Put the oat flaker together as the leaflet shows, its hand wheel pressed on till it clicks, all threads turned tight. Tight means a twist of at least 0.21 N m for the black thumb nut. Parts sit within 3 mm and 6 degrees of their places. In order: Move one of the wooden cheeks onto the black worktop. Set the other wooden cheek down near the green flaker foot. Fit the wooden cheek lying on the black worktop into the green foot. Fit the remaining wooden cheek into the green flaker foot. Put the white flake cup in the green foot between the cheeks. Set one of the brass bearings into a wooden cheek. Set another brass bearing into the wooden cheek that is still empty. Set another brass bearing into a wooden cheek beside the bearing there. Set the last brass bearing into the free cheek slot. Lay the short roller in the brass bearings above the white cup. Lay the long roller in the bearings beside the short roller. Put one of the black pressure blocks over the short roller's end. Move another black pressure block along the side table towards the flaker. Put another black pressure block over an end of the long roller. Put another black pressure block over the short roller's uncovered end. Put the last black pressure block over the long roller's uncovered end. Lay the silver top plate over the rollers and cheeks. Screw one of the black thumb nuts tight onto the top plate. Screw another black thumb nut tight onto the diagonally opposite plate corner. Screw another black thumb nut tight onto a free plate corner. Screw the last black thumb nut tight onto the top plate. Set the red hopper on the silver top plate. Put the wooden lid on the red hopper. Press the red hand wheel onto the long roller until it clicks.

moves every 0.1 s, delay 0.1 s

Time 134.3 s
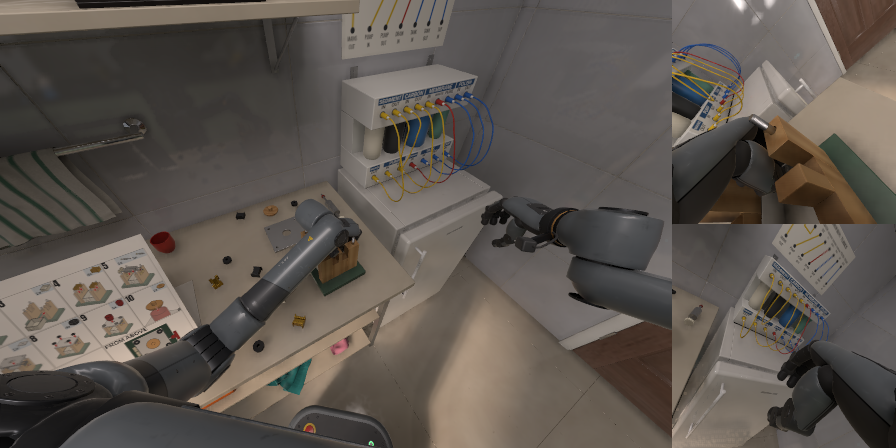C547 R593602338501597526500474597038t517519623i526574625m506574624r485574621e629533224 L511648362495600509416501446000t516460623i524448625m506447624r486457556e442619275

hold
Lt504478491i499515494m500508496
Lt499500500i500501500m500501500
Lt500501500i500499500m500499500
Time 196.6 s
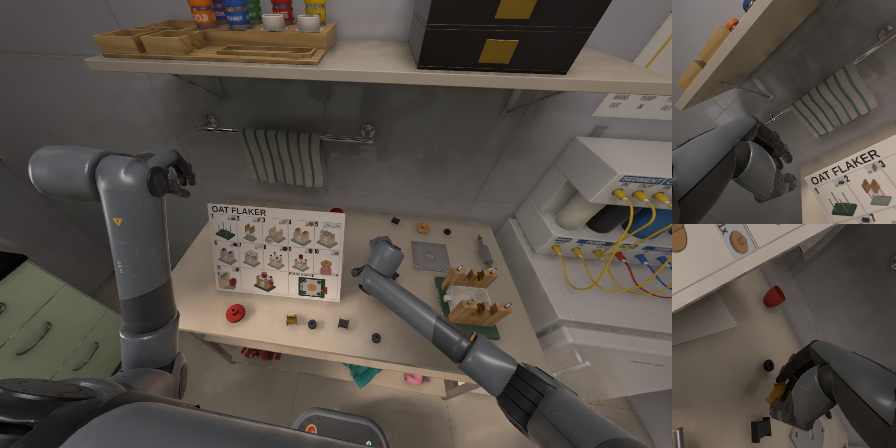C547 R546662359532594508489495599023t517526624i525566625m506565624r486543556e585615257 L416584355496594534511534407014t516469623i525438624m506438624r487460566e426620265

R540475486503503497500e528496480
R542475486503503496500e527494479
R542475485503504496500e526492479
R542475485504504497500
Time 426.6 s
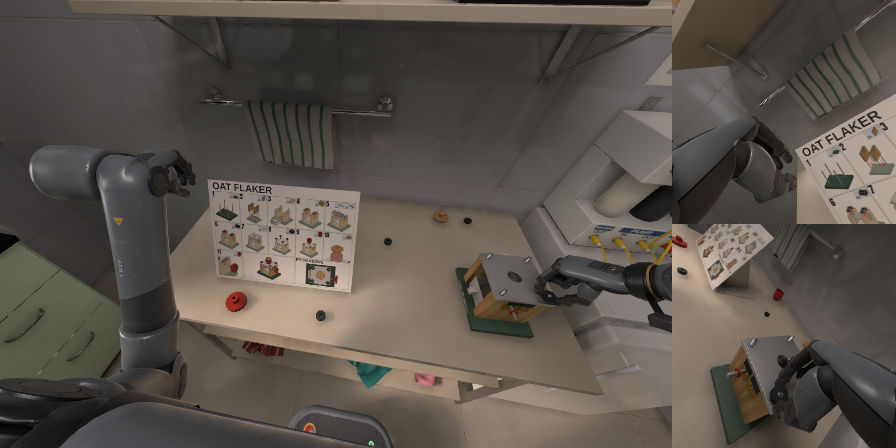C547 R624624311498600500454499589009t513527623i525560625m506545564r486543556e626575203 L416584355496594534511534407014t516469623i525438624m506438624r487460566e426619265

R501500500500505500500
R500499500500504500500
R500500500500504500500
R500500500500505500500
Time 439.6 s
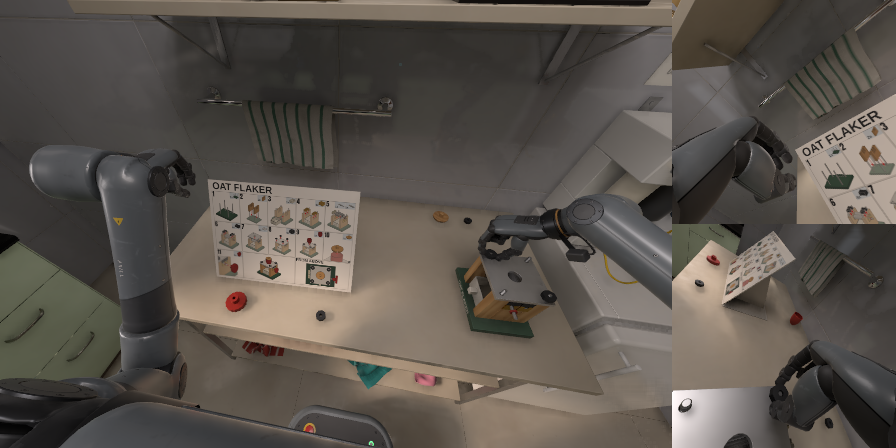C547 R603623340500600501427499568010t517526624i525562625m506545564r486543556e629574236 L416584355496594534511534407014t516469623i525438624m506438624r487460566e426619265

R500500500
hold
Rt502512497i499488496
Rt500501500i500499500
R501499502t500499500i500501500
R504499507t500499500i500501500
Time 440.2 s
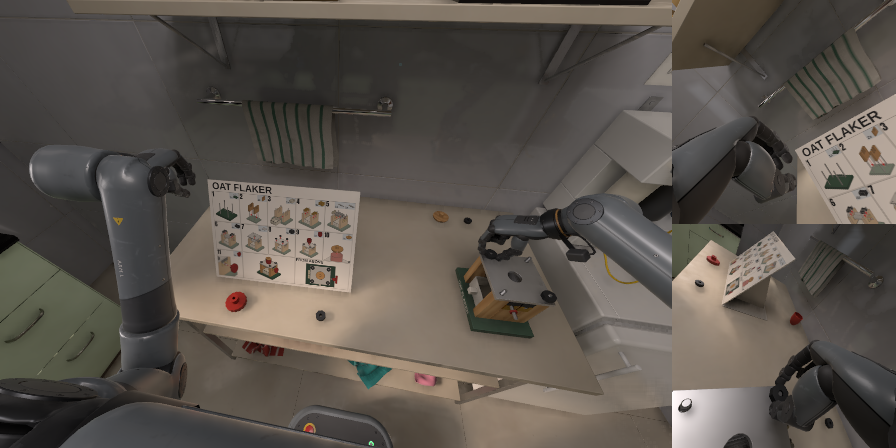C547 R603623340500600501427499568012t517525624i525563625m506545564r486543556e629574237 L416584355496594534511534407014t516469623i525438624m506438624r487460566e426619265

R503499512t500498500i500502500
R496500514
R490500508t500499500
R489500495
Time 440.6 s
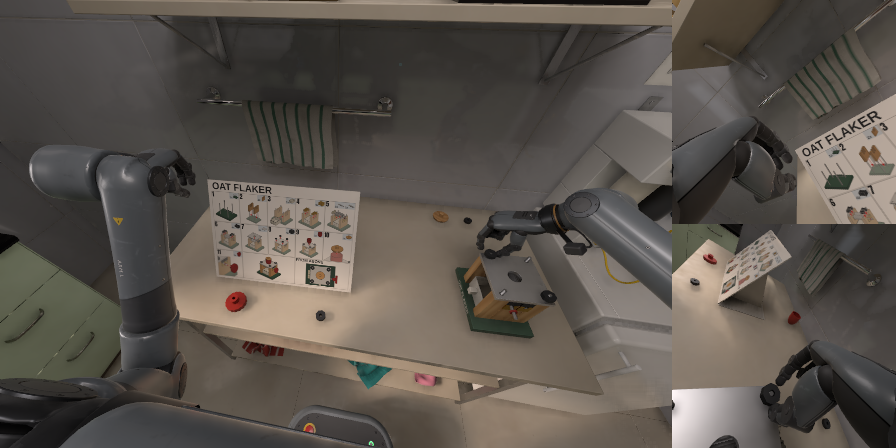C547 R603623344500600500427499568018t516521624i525565625m506545564r486543556e627575241 L416584355496594534511534407014t516469623i525438624m506438624r487460566e425619265

R489499486t502503499
R487500484t505505499
R493499483t507508499
R509499482t506510499
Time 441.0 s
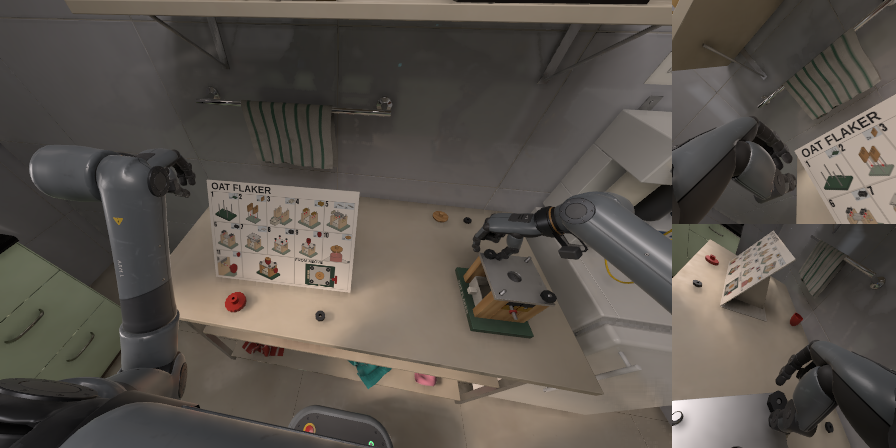C547 R599623339500600501426499568022t515517624i525565625m506545564r486543556e629574236 L416584355496594534511534407014t516469623i525438624m506438624r487460566e425619265

R520500488
R517501501t499502500i500502499m500499505r500498504
R512501512m500500506r500498506
R514501517500501500500t498500501i500498499m500499505
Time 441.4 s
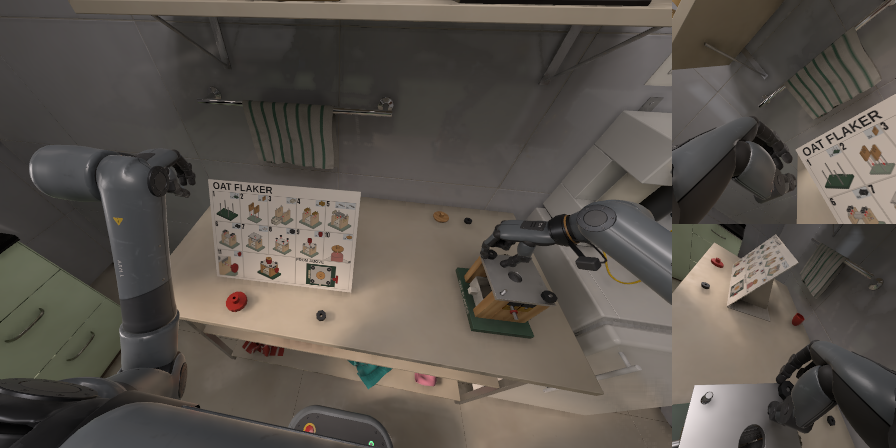C547 R605623337499600501426499568016t519525623i526572626m506544567r487542558e630573235 L416584355496594534511534407014t516469623i525438624m506438624r487460566e426619265

R507501517i500494499
R490500517i499493499m500500501 L502500501
R480499511i500495499
R483499498i500499500m500500502r500499502
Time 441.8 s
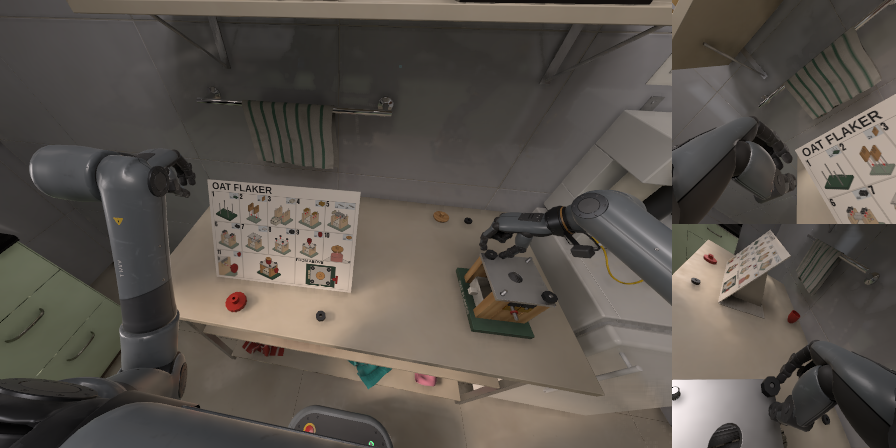C547 R603623343499600500427499568015t517524624i525567625m506544570r487541562e627576240 L416584355496594534511534407014t516469623i525438624m506438624r487460566e425619265

R486500488i500501500m500500502 L498500499
R485500484t504506499m500500502
R492500483t507509499r500500501
R508499483t508512499 L497500499
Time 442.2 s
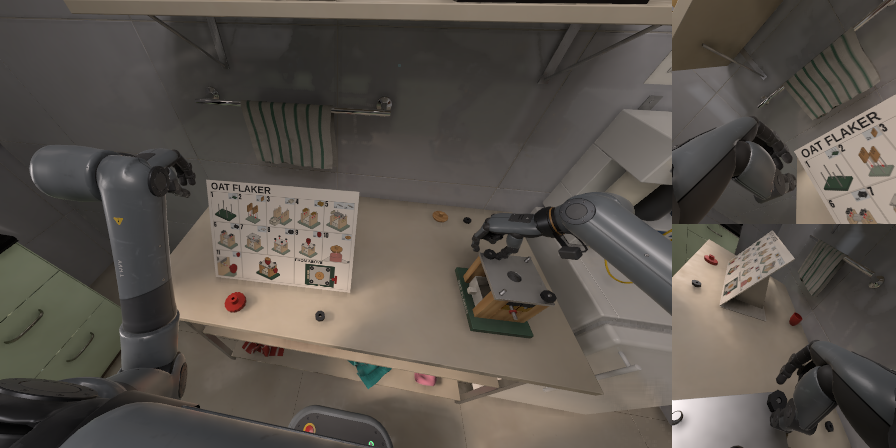C547 R599623339499600501427499568021t514518624i525567625m506544572r487540564e628574235 L416584355496594534511534407014t516469623i525438624m506438624r487460566e425619265

R519499489t505510499e504490488
R516501502t500502500m500500501r500500501 L500500500
R512501511t498498500 L502500500
R514501515m500500501r500500501 L502500501
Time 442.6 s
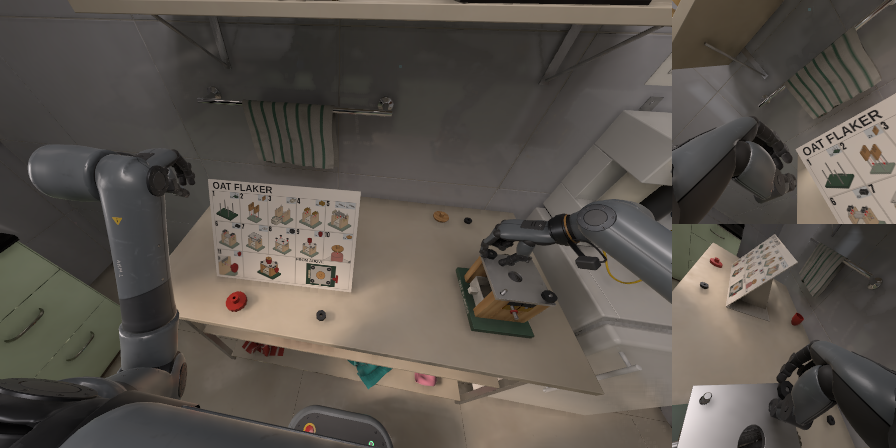C547 R605623337499600501427498568013t519528623i526571625m506544573r487540565e630573235 L416584355496594534511534407014t516469623i525438624m506438624r487460566e426619265

R507501516t499497500i500494499
R491501517i499493499 L502499501
R480500511i500494499
R482499498i500499500m500500501r500500501
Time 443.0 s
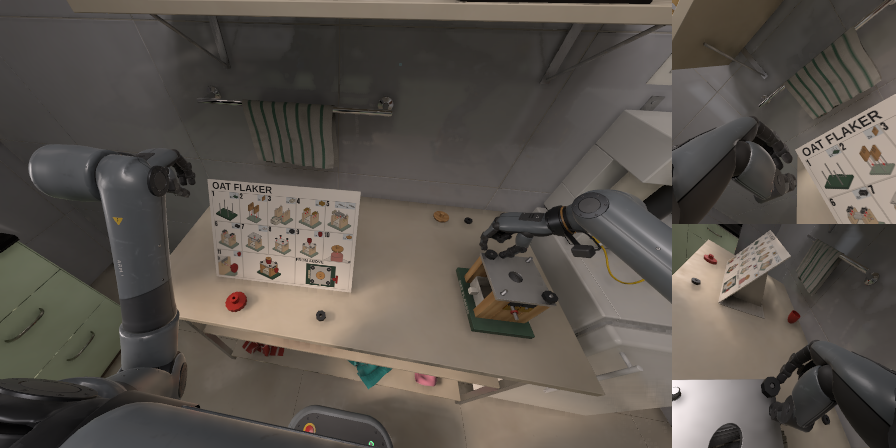C547 R604623343499600500427499568014t517524623i525567624m506544574r487540566e627575240 L416584355496594534511534407014t516469623i525438624m506438624r487460566e425619265

R486499489t501503500i500501501
R486500485t504506500i500502501
R492500483t507509500
R507500482t508512500 L497501499
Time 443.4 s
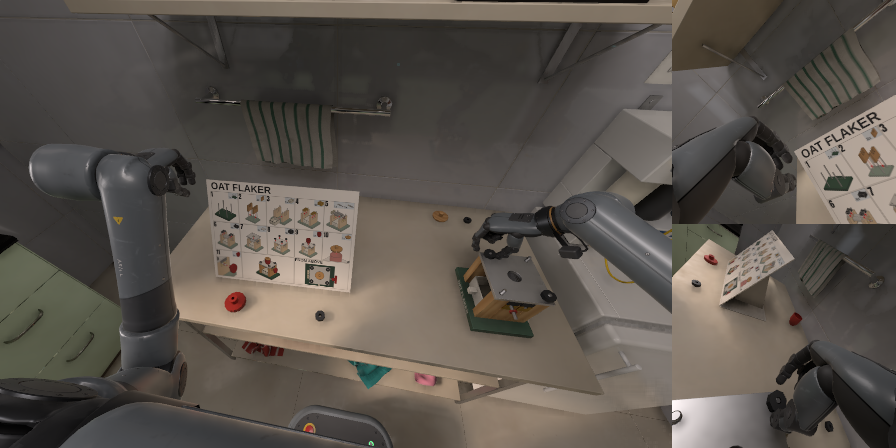C547 R599623339499600501427499568021t513517624i525567625m506544574r487540566e628574235 L416584355496594534511534407014t516469623i525438624m506438624r487460566e425619265

R519500489t505510499 L497501499
R517500502t501502500 L500500500
R513501511t498498500
R513501515i500497499 L502500502
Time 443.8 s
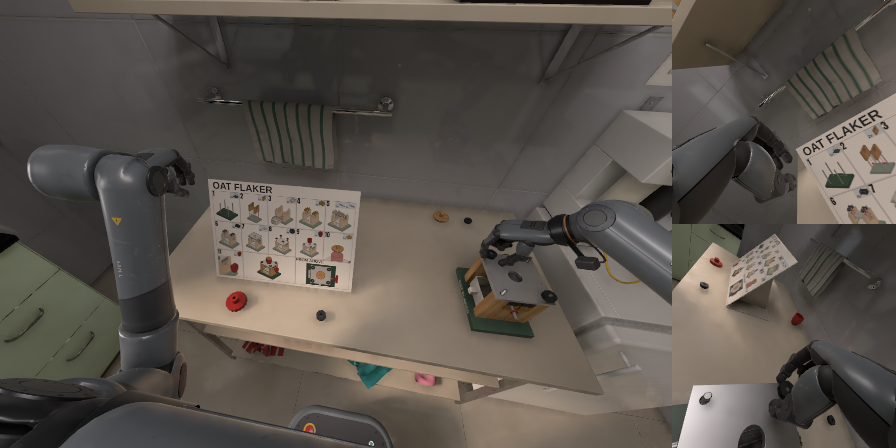C547 R605623337499600501427498568013t519528624i526572626m506544574r487540566e630573235 L416584355496594534511534407014t516469623i525438624m506438624r487460566e426619265

R507501516i499493499
R490500517i499492498
R480500511t500499500
R483499498i500500499
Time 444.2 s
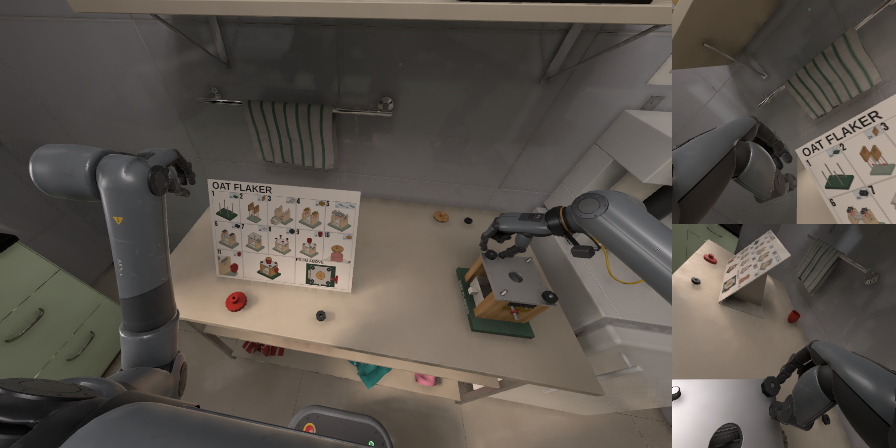C547 R603623343499600500427499568014t517524624i525566625m506544574r487540566e627576240 L416584355496594534511534407014t516469623i525438624m506438624r487460566e425619265

R486500488i500502501
R485500485t504506499
R492500483t507509499e504491486
R508499482t508512499 L497500498
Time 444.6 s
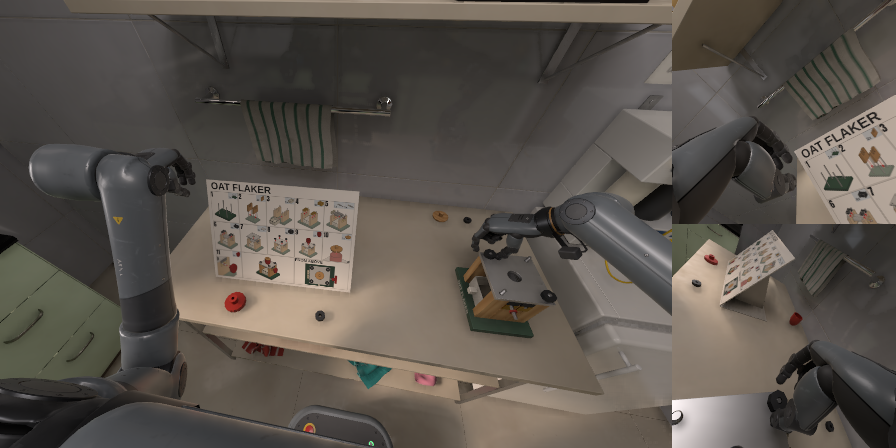C547 R599624339499600501427499568022t513517624i525568625m506544574r487540566e628574235 L416584355496594534511534407014t516469623i525438624m506438624r487460566e425619265

R519499488t505510499
R516501502t501502500
R512501512t498498501 L502500501
R514501516i500497499
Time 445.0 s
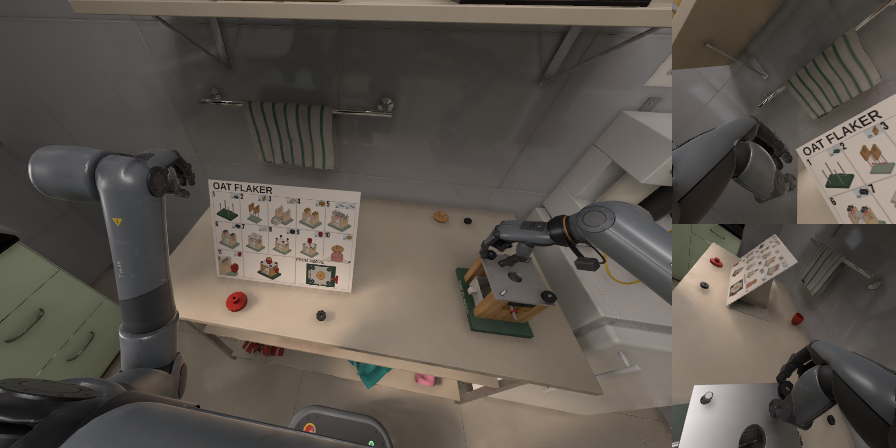C547 R605623337499600501427498568013t519528623i526571626m506544574r487540566e630573235 L416584355496594534511534407014t516469623i525438624m506438624r487460566e426619265

R507501516
R490501516i499493499 L502500501
R480500511i500495499
R483499498i500499500
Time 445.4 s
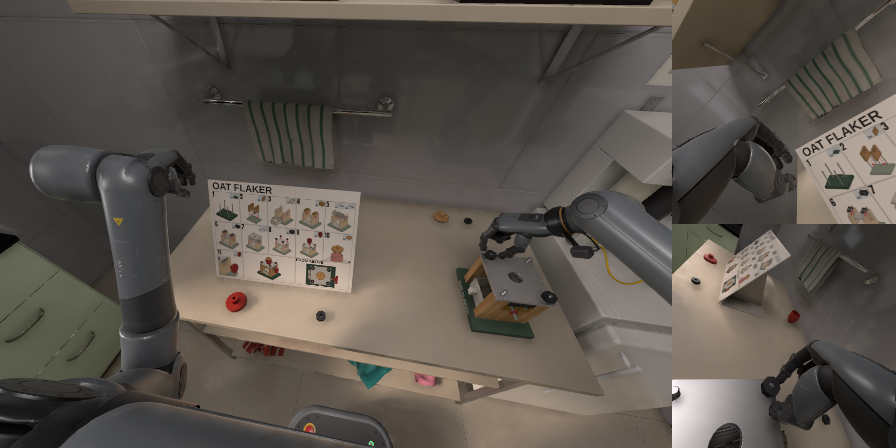C547 R603624343499600500427499568015t516524624i525567625m506544574r487540566e627576240 L416584355496594534511534407014t516469623i525438624m506438624r487460566e425619265

R486499488t501503499i500501500 L498500499
R485500485t505506499
R492500483t508508499
R508499482t508512498i500501500
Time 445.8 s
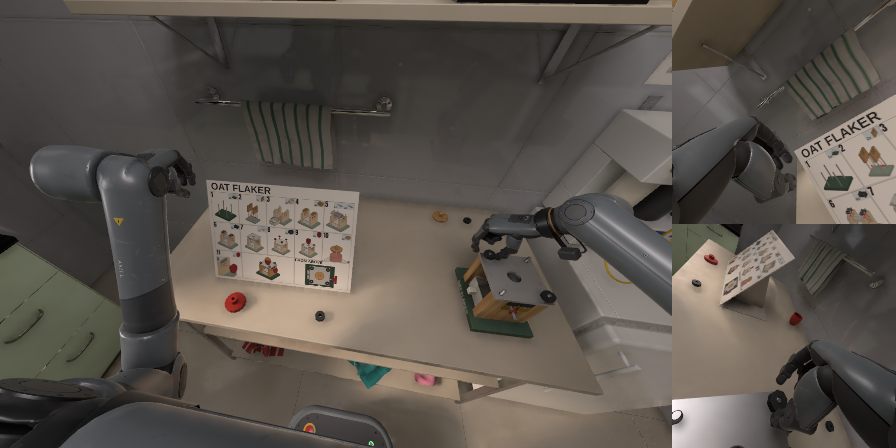C547 R599624339499600501427499568022t513517624i525567625m506544574r487540566e628574235 L416584355496594534511534407014t516469623i525438624m506438624r487460566e425619265

R519499488t505510498 L498501500
R516500502t500502500 L500500500
R513501512t498498501 L502499501
R514501516t498497501i500497500
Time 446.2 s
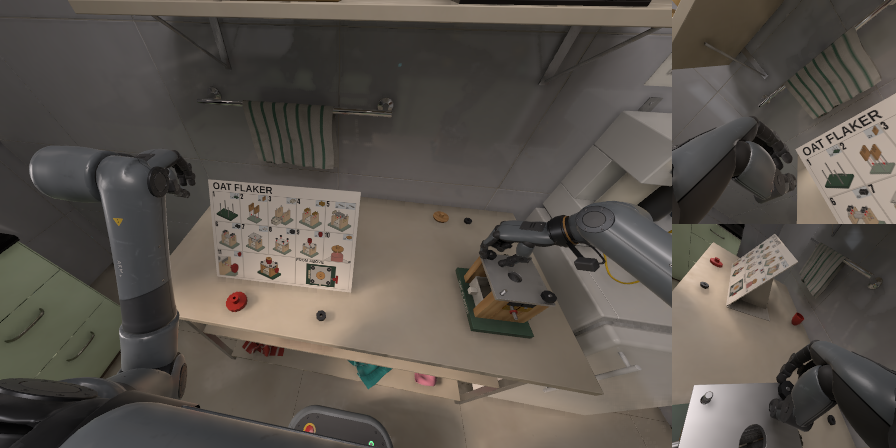C547 R605624337499600501427498568013t519528623i526572625m506544574r487540566e629574235 L416584355496594534511534407014t516469623i525438624m506438624r487460566e426619265

R512501512i500493499
R508501505i499492499 L502500500
R504500500i499493499
Ri499493499
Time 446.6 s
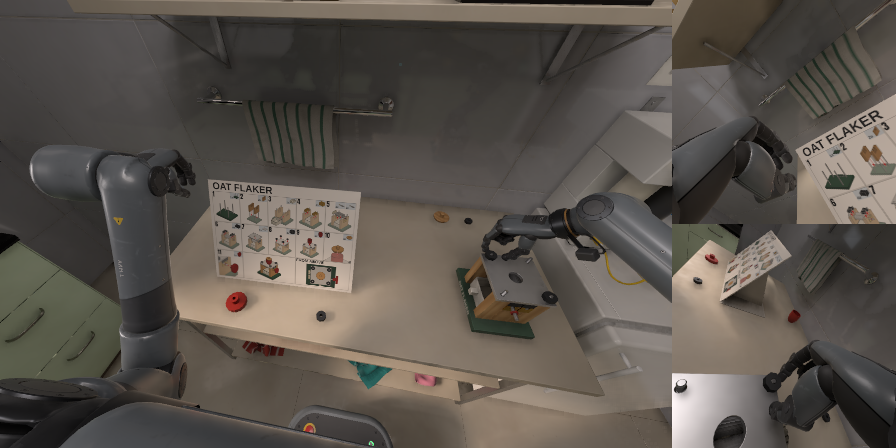C547 R608624341499600501427499568015t517526623i526571625m506544574r487540566e629574237 L416584355496594534511534407014t516469623i525438624m506438624r487460566e426619265

hold
R495500503i499491498
R482500511 L500500499
R476500510
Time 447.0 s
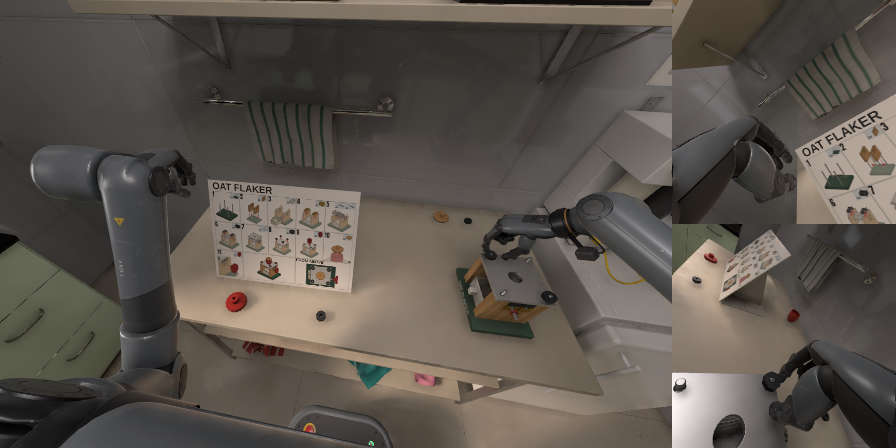C547 R607624342499600501427499568013t517526624i525566625m506544574r487540566e628576239 L416584355496594534511534407014t516469623i525438624m506438624r487460566e426619265

R482499498i500501500 L499500500
R487500488i500504501
R486500484t505506500i501505501e504493487
R491499484t506509500 L498499498
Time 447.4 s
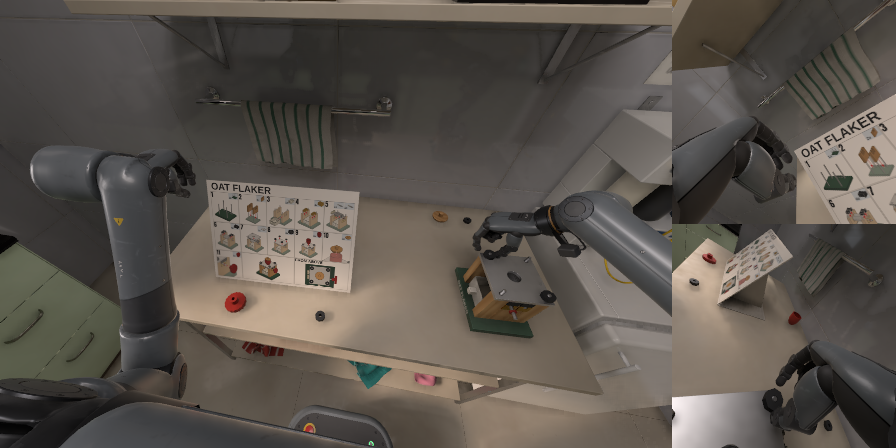C547 R600624341500600501427499568020t512518624i525565624m506544574r487540566e628574237 L416584355496594534511534407014t516469623i525438624m506438624r487460566e425619265

R508499483t507511499 L497500499
R520500489t504510498
R517501502t500502499
R512501511t498498500 L503500501
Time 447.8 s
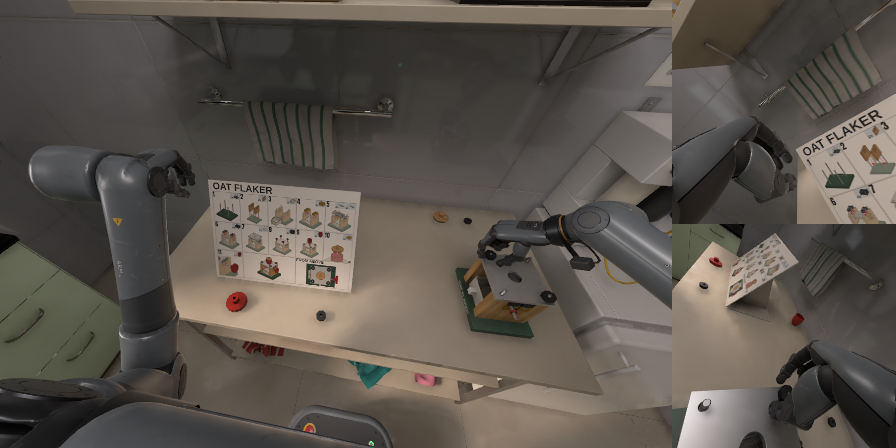C547 R604624336499600501427499568012t519528623i526569625m506544574r487540566e630573233 L416584355496594534511534407014t516469623i525438624m506438624r487460566e426619265

R514501515i500497500
R507501516i499494499 L501500501
R490501517i499492499 L502499500
R479500511t500499500
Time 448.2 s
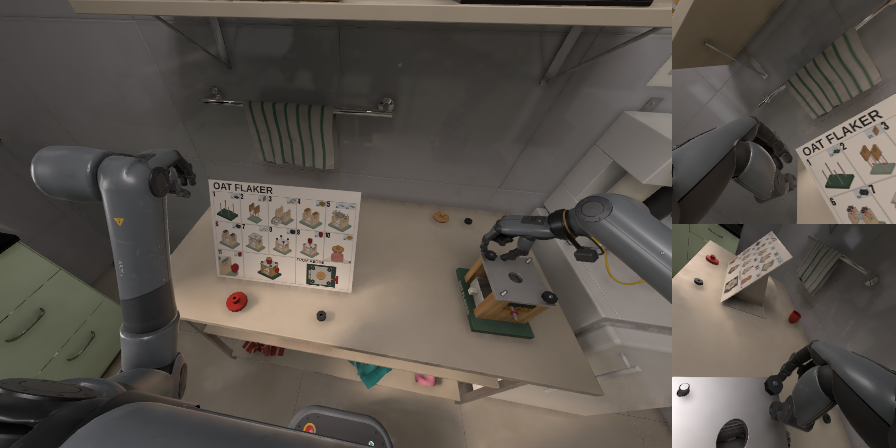C547 R607624342499600501427499568014t517526623i525569625m506544574r487540566e628575239 L416584355496594534511534407014t516469623i525438624m506438624r487460566e426619265

R483499498i500499500 L499500500
R486499488i500502500
R485500484t505506500 L498500499
R492499483t508509500
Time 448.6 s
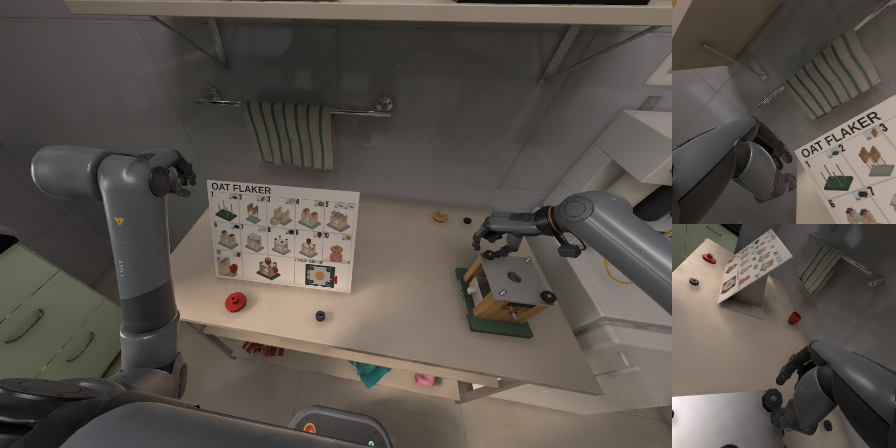C547 R600624341500600501427499568022t511517624i525567625m506544574r487540566e628575236 L416584355496594534511534407014t516469623i525438624m506438624r487460566e425619265

R508499482t508512499 L497500498
R519499489t505510499
R516501502t500502500
R513501512t498498500 L502500501
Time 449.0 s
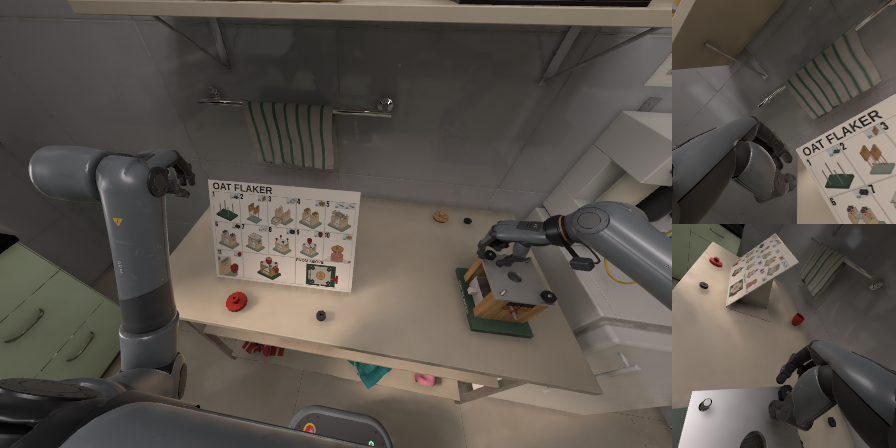C547 R604624336499600501427499568011t520528623i526569625m506544574r487540566e630573233 L416584355496594534511534407014t516469623i525438624m506438624r487460566e426619265

R514500515
R507501516t498497500i499494499
R490501517i499492499 L502500501
R480500511
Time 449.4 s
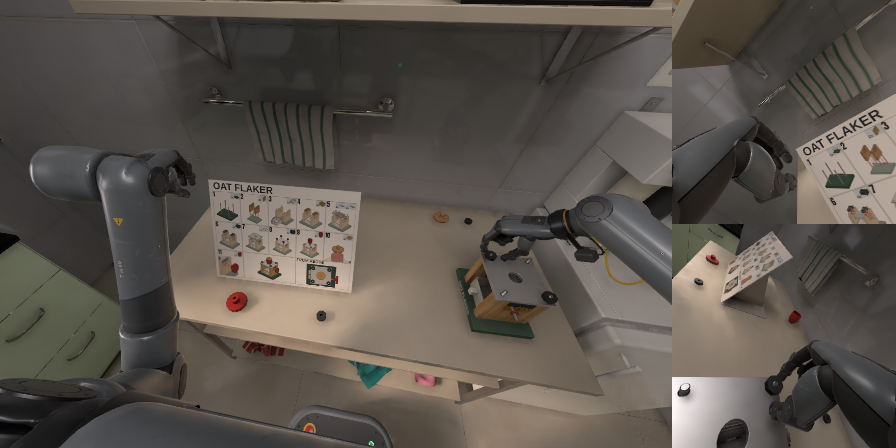C547 R606624342499600501427499568014t517525623i525569625m506544574r487540566e628576239 L416584355496594534511534407014t516469623i525438624m506438624r487460566e426619265

R483499498i500499500e502496497
R486499488i500502500e504493489 L498500499
R485500484t505506500
R492499483t508509500
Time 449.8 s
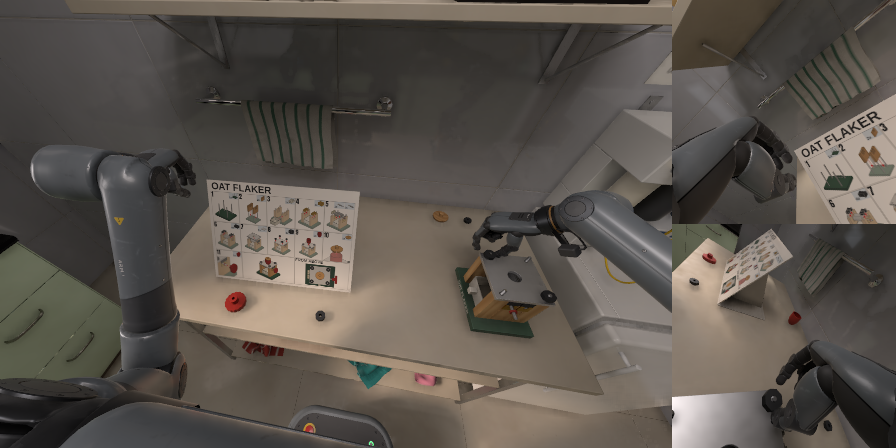C547 R600624341500600501427499568022t511517624i525567625m506544574r487540566e628574237 L416584355496594534511534407014t516469623i525438624m506438624r487460566e425619264

R508499482t508512499
R519499489t505510499 L498501499
R516501502t500501500 L500500500
R512501512t498498500 L502499501
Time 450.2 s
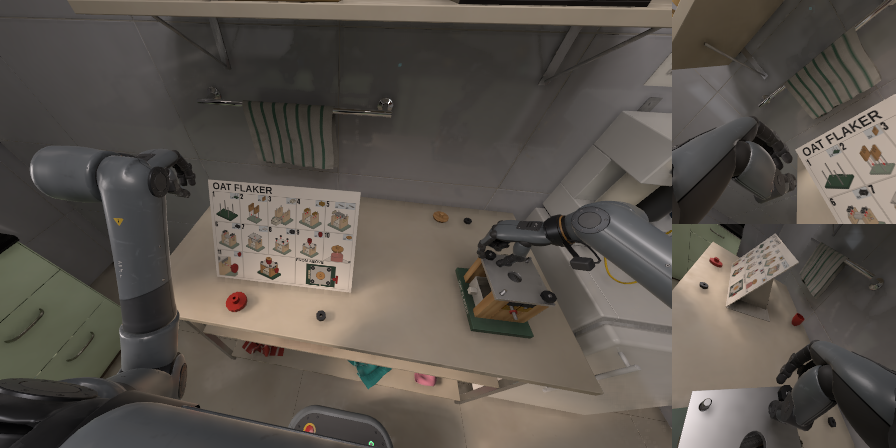C547 R604624336499600501427499568012t519528623i526570625m506544574r487540566e630572233 L416584355496594534511534407014t516469623i525438624m506438624r487460566e426620265

R514501515i500497500
R507502515i499494499
R491501514t499499500i499492499 L502500500
R481500508i499494499
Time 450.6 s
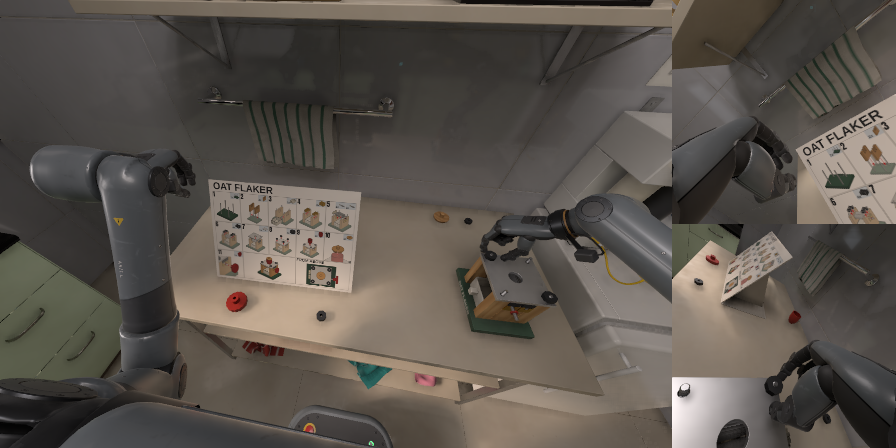C547 R606624341499600500427499568014t517526623i525569625m506544574r487540566e628575238 L416584355496594534511534407014t516469623i525438624m506438624r487460566e426619265

R484499498i500499500
R488499491i500502500 L498500500
R488500488t504504500
R493500486t507506500
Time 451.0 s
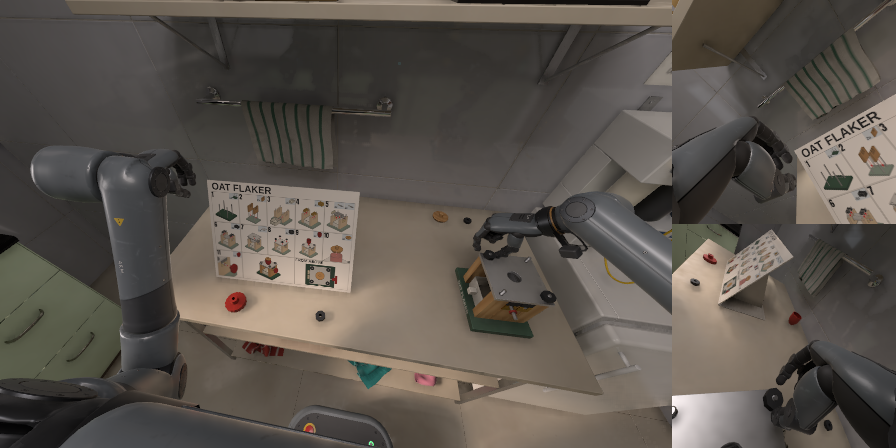C547 R601624341500600501427499568019t511519624i525567624m506544574r487540566e628574237 L416584355496594534511534407014t516469623i525438624m506438624r487460566e425619265

R506499484t509509500
R514499489t508510499 L498500498
R514500501t501502500 L499500499
R511501509t498499500 L501500501
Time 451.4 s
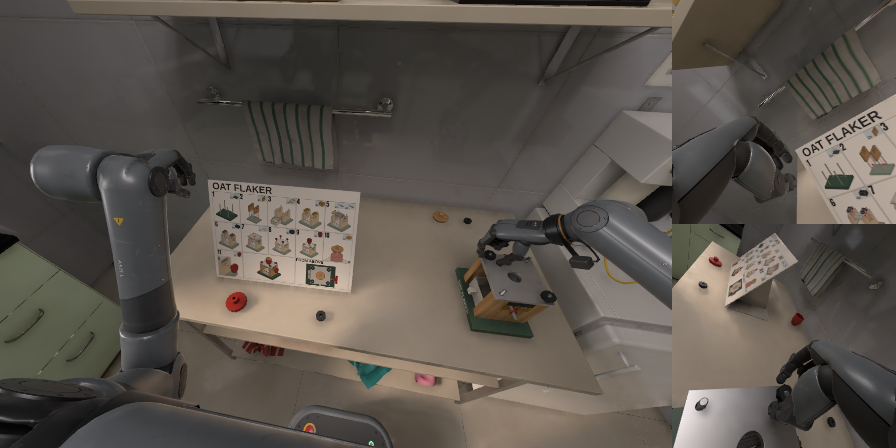C547 R604624336499600501427499568012t520528623i526569625m506544574r487540566e630573234 L416584355496594534511534407014t516469623i525438624m506438624r487460566e426620265

R512501513i500498500
R507501515t498498500i499496500
R492501516i499494500
R483500510i499495500 L502499500
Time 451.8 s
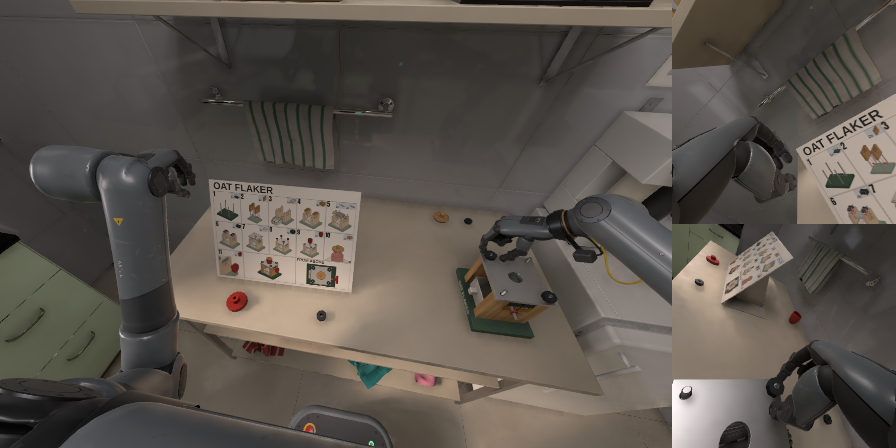C547 R606624341499600500427499568014t517525624i525569625m506544574r487540566e628575238 L416584355496594534511534407014t516469623i525438624m506438624r487460566e426619265

R485499498i500499500 L500500499
R489499490i500501500 L498500499
R488499487t504506500
R493500485t508506500e504492488
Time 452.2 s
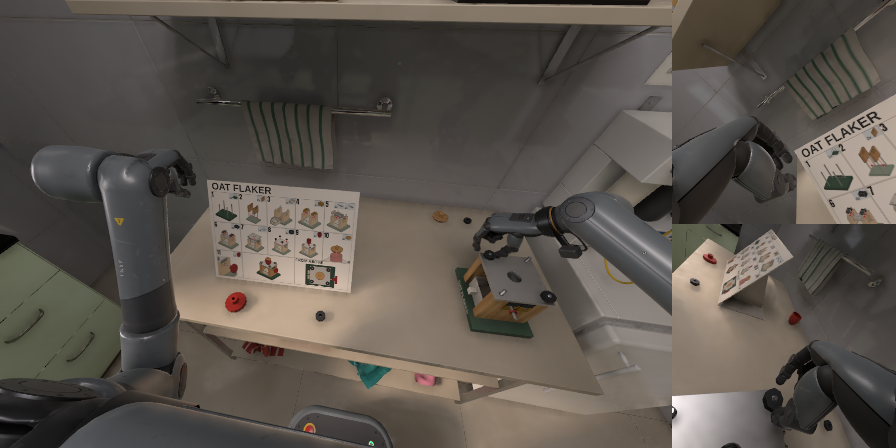C547 R601624341500600501427499568018t509521623i525567625m506544574r487540566e628575237 L416584355496594534511534407014t516469623i525438624m506438624r487460566e425619264

R505499482t512507500 L498500498
R513499486t512509499
R513499500t503503500
R510501510t498499500
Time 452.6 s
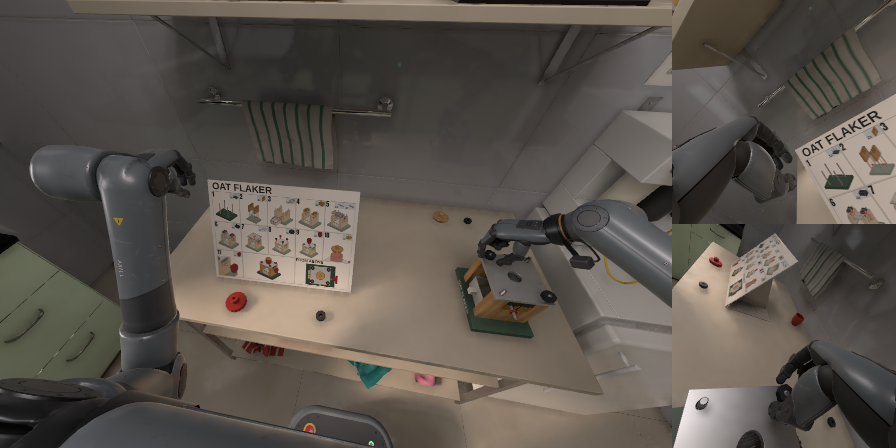C547 R604624336499600501427499568013t520527623i526570626m506544574r487540566e630572234 L416584355496594534511534407014t516469623i525438624m506438624r487460566e426619265

R511501514
R506501515i500496499
R492501515t499499500i500494498
R483500509t499499500i499496499
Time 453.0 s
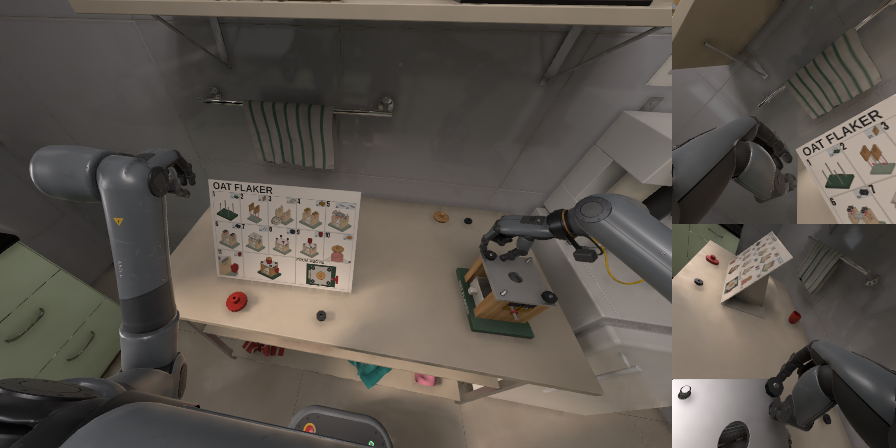C547 R606624341499600500427499568014t518526623i525568625m506544574r487540566e628575239 L416584355496594534511534407014t516469623i525438624m506438624r487460566e426619265

R485499499i500499500
R489499491i500501501
R488499487t504506500
R493500485t507507500
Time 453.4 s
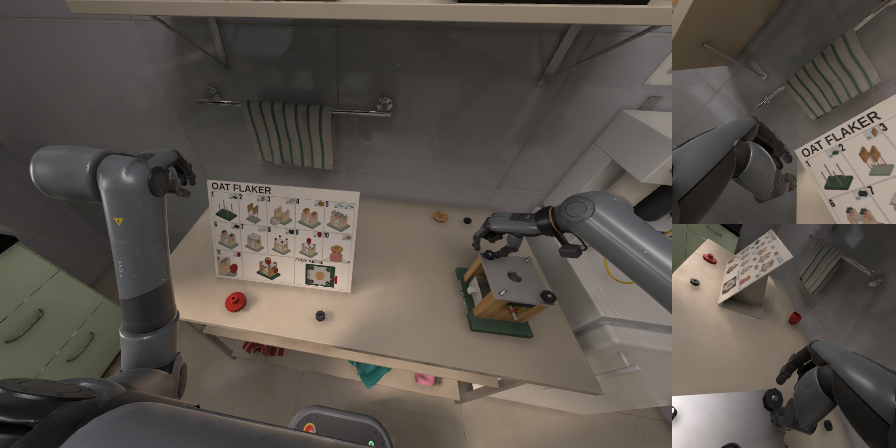C547 R601624341500600501427499568019t510520623i525567625m506544574r487540566e628574237 L416584355496594534511534407014t516469623i525438624m506438624r487460566e425619264

R505500482t511508500
R513498488t510509499 L497500498
R513499500t502503500 L499500499
R511501510t498499500
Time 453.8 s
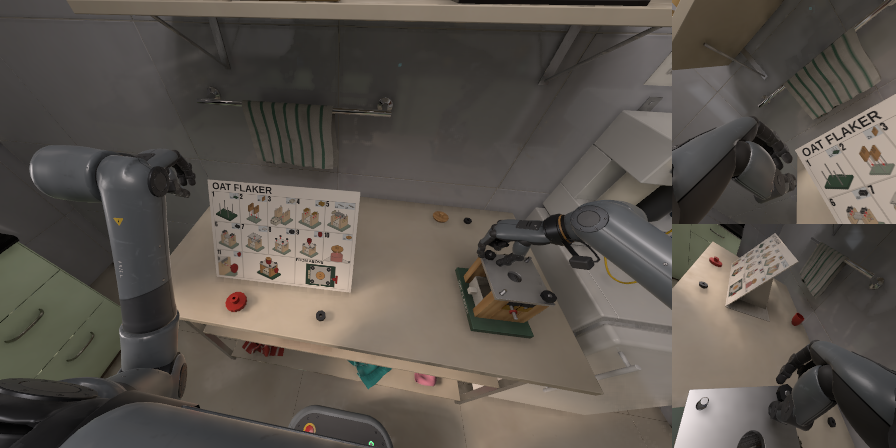C547 R604623337499600501427499568012t520527623i526569626m506544574r487540566e630573234 L416584355496594534511534407014t516469623i525438624m506438624r487460566e426620265

R511501513i500498499 L502500502
R511501511t498498500i500496499
R507501505i499494499
R504500500i499494499
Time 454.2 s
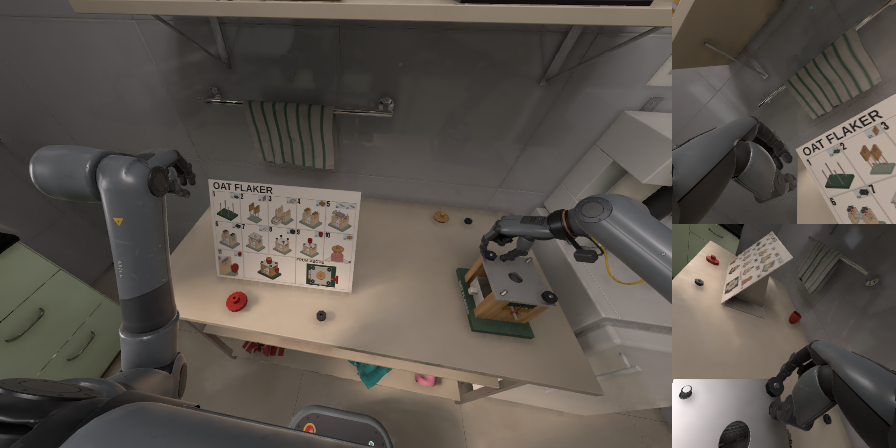C547 R607624340499600501427499568015t517526624i526571625m506544574r487540566e629574237 L416584355496594534511534407014t516469623i525438624m506438624r487460566e426619264

Ri500493499 L501499499
Ri499492498
R497500502i499491498 L501500500
R486500509i499490498
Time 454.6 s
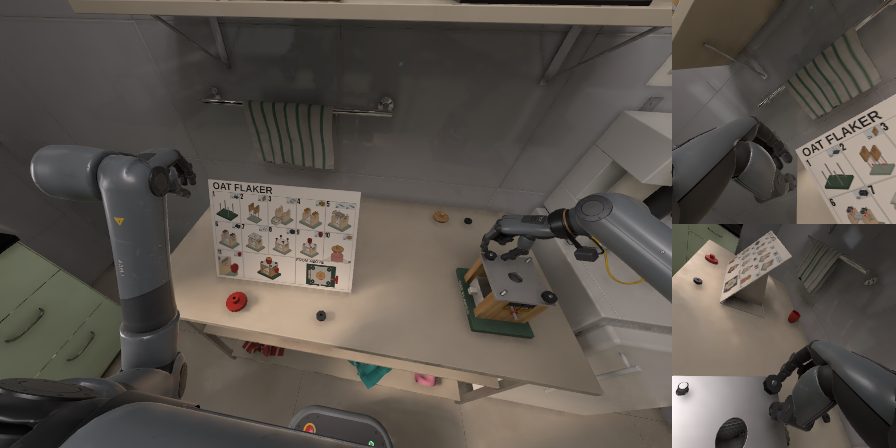C547 R607624340499600501427499568015t517525624i526571625m506544574r487540566e629574237 L417584355496594534511534407014t516469623i525438624m506438624r487460566e426619265

R480500509 L499500499
R485500499i500499500
R489500491i500504501 L499500500
R488500487t504506499
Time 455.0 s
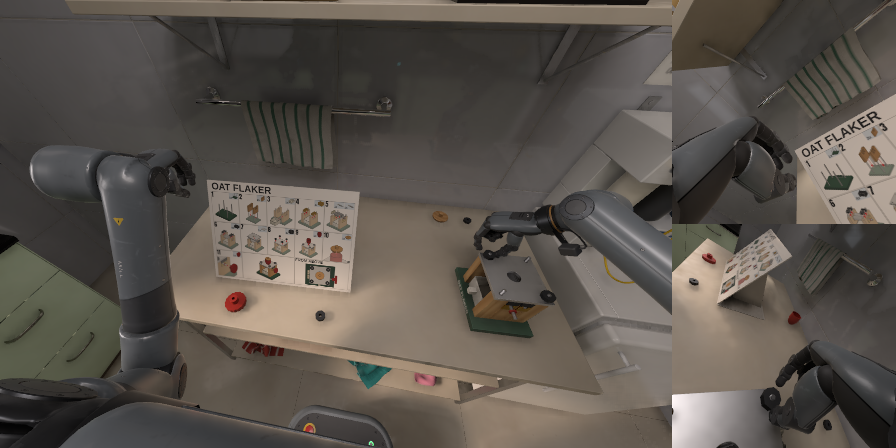C547 R602624342500600501427499568016t512521624i525563624m506544574r487540566e628575238 L416584355496594534511534407014t516469623i525438624m506438624r487460566e425619265

R493500486t507506500i500504501e504492489 L498499498
R505499483t510508500
R514499488t509509499i500501500
R513500500t502503500
